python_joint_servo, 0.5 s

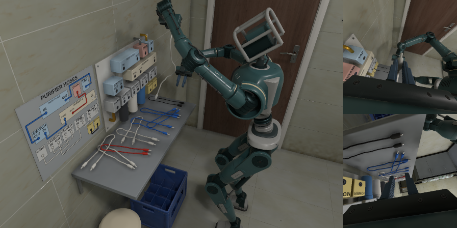R joints 86 51 -89 91 128 -61 119, 497 -121 987, -2 74 -68, -100 -1 2, 28. L joints 125 10 -79 41 137 -89 -37, 507 -27 1374, 4 -75 -66, -100 -5 0, 13. Torso joints 376. Base. Camera -12 1299 1763, 31 -77 -56, -93 -38 1
right.servo_j([1.502, 0.883, -1.548, 1.596, 2.238, -1.063, 2.083])
right.gripper.move(0.028)
left.servo_j([2.185, 0.172, -1.388, 0.716, 2.395, -1.561, -0.652])
left.gripper.move(0.013)
torso.move(0.376)
base.move(0.000, 0.000, 0.000)

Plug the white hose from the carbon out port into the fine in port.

right.servo_j([1.503, 0.883, -1.548, 1.596, 2.238, -1.064, 2.082])
left.servo_j([2.185, 0.173, -1.387, 0.716, 2.396, -1.562, -0.652])
left.gripper.move(0.000)
